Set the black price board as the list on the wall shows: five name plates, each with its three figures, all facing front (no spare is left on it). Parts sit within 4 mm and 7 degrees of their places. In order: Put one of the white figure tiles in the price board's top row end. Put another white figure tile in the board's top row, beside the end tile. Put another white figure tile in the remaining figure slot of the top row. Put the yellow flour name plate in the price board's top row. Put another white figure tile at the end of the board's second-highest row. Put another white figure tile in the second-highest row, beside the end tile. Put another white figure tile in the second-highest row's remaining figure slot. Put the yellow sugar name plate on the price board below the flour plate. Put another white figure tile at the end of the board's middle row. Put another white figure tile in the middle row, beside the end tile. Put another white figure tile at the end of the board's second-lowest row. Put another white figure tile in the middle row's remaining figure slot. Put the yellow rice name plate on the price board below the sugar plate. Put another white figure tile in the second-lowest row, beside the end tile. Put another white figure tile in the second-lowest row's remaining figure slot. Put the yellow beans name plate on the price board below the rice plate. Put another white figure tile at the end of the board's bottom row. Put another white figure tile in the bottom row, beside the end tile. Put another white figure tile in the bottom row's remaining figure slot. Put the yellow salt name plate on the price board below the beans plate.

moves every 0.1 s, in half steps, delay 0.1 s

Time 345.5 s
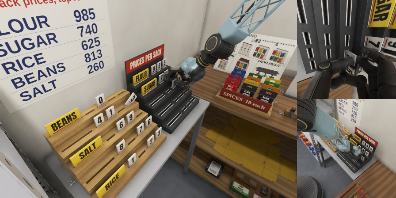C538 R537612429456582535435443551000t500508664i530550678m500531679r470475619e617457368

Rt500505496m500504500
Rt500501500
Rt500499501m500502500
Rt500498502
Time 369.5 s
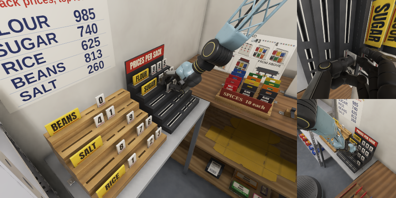C538 R530611419453580538437440549000t500508664i530551678m500529679r470475619e615457368

Rt500501497
Rm500504500
Rm500504500
hold
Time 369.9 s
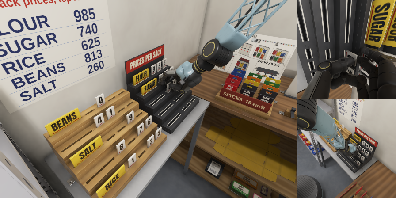C538 R530612419453580538437440549001t500509662i530551678m500533679r470475619e615457368

Rt500500501m500503499
hold
hold
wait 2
R500476500
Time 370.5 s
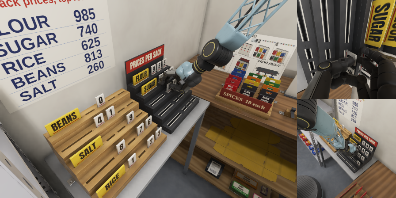C538 R530612419453580538437440549004t500509663i530551678m500537679r470475619e615457368

R501456496
R504452478
R503468457
R488488433e489476484
